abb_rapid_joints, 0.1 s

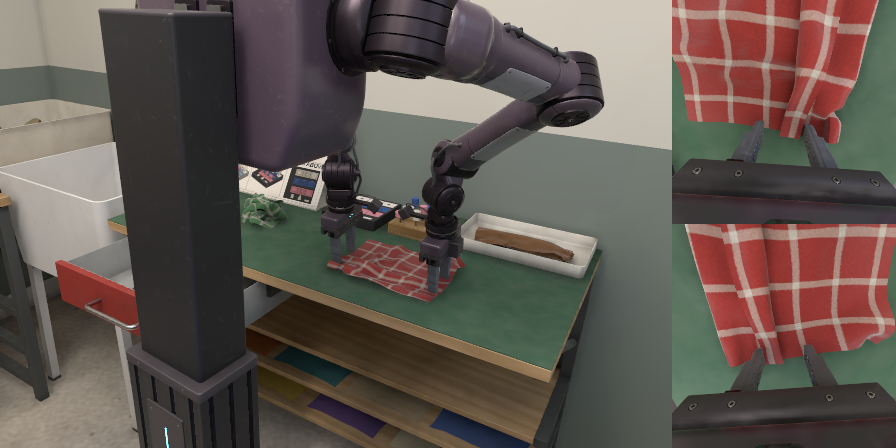R joints 73 28 -117 87 -49 -19 55, 460 -130 842, 14 1 -99, 99 4 14, 50. L joints 75 25 -120 88 -50 -20 64, 447 115 842, 14 1 -99, -99 -4 -14, 50. Torso joints 876. Base. Camera -536 -554 1404, 76 53 -38, 58 -81 2
T_ROB_R: MoveAbsJ [73.5,28.2,-117.0,86.8,-49.4,-19.5,54.6], vmax, fine, tool0;
T_ROB_R: g_MoveTo 49.7;
T_ROB_L: MoveAbsJ [74.8,25.2,-119.7,88.3,-49.7,-20.0,63.8], vmax, fine, tool0;
T_ROB_L: g_MoveTo 49.8;
Set_torso [875.6];
Set_base [0.0,0.0,0.0];

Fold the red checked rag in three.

Set_base [0.0,0.1,0.0];
